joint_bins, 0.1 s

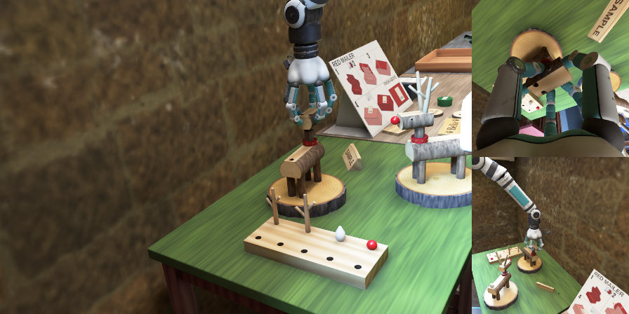R joints 12 34 105 -1 40 164, 579 -107 209, 1 -1 -100, -100 -9 -1, 40, tips 0 -30 146, 40 -13 146, 16 22 146, -15 22 145, -40 -13 146. Torso joints 804. Base. Camera 33 832 544, 61 -70 -36, -78 -61 -13

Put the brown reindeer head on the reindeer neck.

128 130 128 128 127 128 41 128 128 128 128 128 128 128 128 128 128 128 128 128 128 128 128 128 128 128
